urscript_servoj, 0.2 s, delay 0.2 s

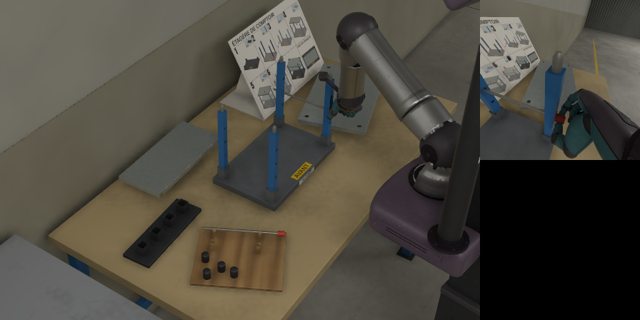R joints 11 65 -21 92 23 -15 53, 591 -306 151, 45 7 -89, 14 -99 -1, 4, tips 18 33 107, 18 59 108, 7 43 64, -9 41 57, -21 38 54. Torso joints 832. Base. Camera -531 1310 1564, 53 -56 -63, -73 -69 0
servoj([0.2003, 1.1419, -0.3647, 1.6113, 0.3940, -0.2586, 0.9280])
rq_move(245)
set_thumb([0.018, 0.033, 0.107])
set_index([0.018, 0.059, 0.108])
set_middle([0.007, 0.043, 0.064])
set_ring([-0.009, 0.041, 0.057])
set_little([-0.021, 0.038, 0.054])
set_torso([0.832])
set_base([0.000, 0.000, 0.0000])

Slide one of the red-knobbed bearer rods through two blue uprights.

servoj([0.2058, 1.1304, -0.3613, 1.6215, 0.3870, -0.2599, 0.9265])
rq_move(209)
set_thumb([0.017, 0.024, 0.106])
set_index([0.017, 0.069, 0.108])
set_middle([0.007, 0.043, 0.070])
set_ring([-0.009, 0.041, 0.060])
set_little([-0.021, 0.038, 0.056])
